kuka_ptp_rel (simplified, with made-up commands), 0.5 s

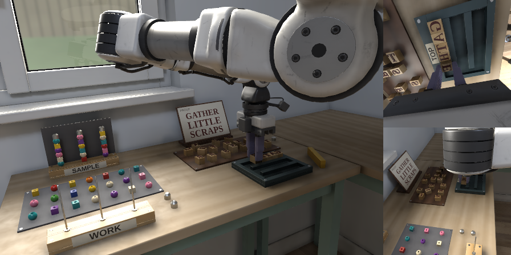R joints -10 97 105 120 92 74 1, 518 -308 35, 0 0 -100, -94 35 0, 25. Torso joints 633. Base. Camera 129 339 336, 67 -69 -27, -72 -69 -6

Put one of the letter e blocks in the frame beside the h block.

PTP_REL {A1 0.89, A2 -0.73, A3 0.94, A4 -0.73, A5 0.93, A6 -0.48, A7 -0.35}
GRIP(13.8)
